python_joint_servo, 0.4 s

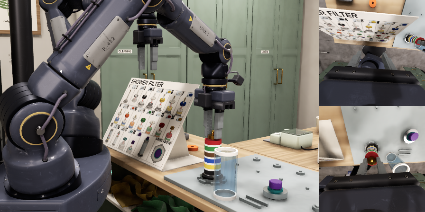R joints -33 49 7 80 -23 66 12, 460 67 147, 0 0 -100, 60 -80 0, 26. L joints -19 -18 -11 108 -23 92 44, 270 300 323, 0 0 -100, 58 -81 0, 62. Torso joints 592. Base. Camera 324 -890 365, -1 99 -15, 100 1 0
right.servo_j([-0.567, 0.851, 0.115, 1.399, -0.398, 1.150, 0.217])
right.gripper.move(0.026)
left.servo_j([-0.329, -0.320, -0.188, 1.893, -0.405, 1.613, 0.765])
left.gripper.move(0.062)
torso.move(0.592)
base.move(0.000, 0.000, 0.000)

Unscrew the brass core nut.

right.servo_j([-0.436, 0.872, 0.327, 1.400, -0.554, 1.196, -0.648])
right.gripper.move(0.000)
left.servo_j([-0.329, -0.321, -0.188, 1.894, -0.406, 1.614, 0.765])
